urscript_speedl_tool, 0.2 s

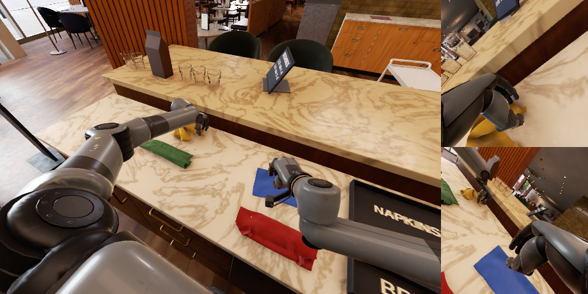R 176 482 328, -1 96 29, -1 -29 96, 16, tips 16 30 123, 25 63 125, 6 63 125, -14 63 121. L -98 609 713, 0 100 -1, -47 -1 -88, 32, tips 17 -23 123, 26 -71 125, 6 -72 124, -15 -71 121. Base. Head 29 46. Camera 644, 0 72 70, 100 0 0

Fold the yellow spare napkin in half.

speedl(in_tool([0.000, 0.000, 0.000, 0.00, 0.00, 0.00]), a=5) # right
rq_move(211) # right
set_thumb([0.000, 0.000, 0.000]) # right
set_index([0.000, 0.000, 0.000]) # right
set_middle([0.000, 0.000, 0.000]) # right
set_ring([0.000, 0.000, 0.000]) # right
speedl(in_tool([0.001, -0.001, 0.059, 0.00, 0.00, 0.00]), a=5) # left
rq_move(169) # left
set_thumb([0.000, 0.000, 0.000]) # left
set_index([0.000, 0.000, 0.000]) # left
set_middle([0.000, 0.000, 0.000]) # left
set_ring([0.000, 0.000, 0.000]) # left
set_base([0.000, 0.000, 0.00])
set_head([0.00, 0.00])
